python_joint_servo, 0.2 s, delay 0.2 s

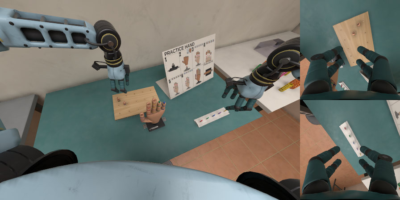R joints 116 79 -107 122 -82 94 -135, 390 -319 201, 0 0 -100, 100 -4 0, 45, tips 19 -31 131, 19 31 131, -19 31 131, -19 -31 131. L joints 131 42 -126 113 -66 75 61, 426 170 204, 0 3 -100, 100 4 0, 33, tips 19 25 131, 19 -24 131, -19 -24 131, -19 24 131. Torso joints 659. Base. Camera 124 6 567, 55 6 -83, 10 -99 0
right.servo_j([2.028, 1.382, -1.875, 2.126, -1.427, 1.648, -2.362])
right.gripper.move(0.045)
right.move_thumb(0.019, -0.031, 0.131)
right.move_index(0.019, 0.031, 0.131)
right.move_middle(-0.019, 0.031, 0.131)
right.move_ring(-0.019, -0.031, 0.131)
left.servo_j([2.283, 0.736, -2.200, 1.979, -1.144, 1.313, 1.061])
left.gripper.move(0.033)
left.move_thumb(0.019, 0.025, 0.131)
left.move_index(0.019, -0.024, 0.131)
left.move_middle(-0.019, -0.024, 0.131)
left.move_ring(-0.019, 0.024, 0.131)
torso.move(0.659)
base.move(0.000, 0.000, 0.000)

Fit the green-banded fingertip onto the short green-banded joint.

right.move_index(0.019, 0.032, 0.131)
right.move_middle(-0.019, 0.032, 0.131)
left.servo_j([2.008, 0.809, -2.218, 1.908, -1.552, 1.328, 0.765])
left.move_index(0.019, -0.025, 0.131)
left.move_middle(-0.019, -0.024, 0.130)
